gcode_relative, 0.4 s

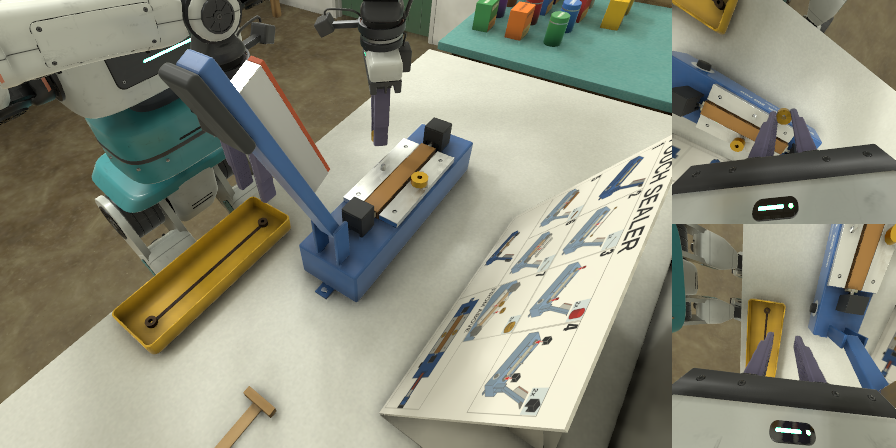R 384 -55 954, 0 0 -100, 100 7 0, 38. L 419 199 915, -1 0 -100, -70 71 0, 26. Camera 804 -300 1385, -48 46 -75, 74 67 -6

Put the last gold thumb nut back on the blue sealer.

T2 G91 G1 X31.1 Y-31.8 Z10.7 A-0.1 B-0.1 C36.4 S0.0
